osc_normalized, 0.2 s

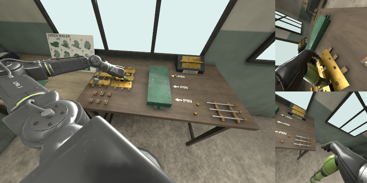R 396 -312 1118, 0 0 -100, 100 0 0, 96, tips 15 -12 123, 21 106 124, 4 106 125, -13 107 122, -28 104 102. L 406 440 869, 38 21 -90, -49 87 -1, 52, tips 16 -2 125, 14 -94 126, 6 -44 64, -10 -41 58, -21 -41 52. Base. Head 37 50. Camera 82 48 1323, 51 39 -77, 60 -80 0

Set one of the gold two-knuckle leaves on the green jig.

[0.000, 0.000, 0.000, 0.000, 0.000, 0.000, -1.00, 0.000, 0.000, 0.000, 0.000, 0.000, 0.000, 0.000, 0.000, 0.000, 0.000, 0.000, 0.000, 0.000, 0.000, 0.000, 0.001, -0.041, 0.266, 0.000, 0.000, 0.000, 0.23, 0.000, 0.000, 0.000, 0.000, 0.000, 0.000, 0.000, -0.007, -0.009, -0.005, -0.010, -0.008, 0.000, 0.000, 0.000, 0.000, 0.000, 0.000, 0.000, 0.000]
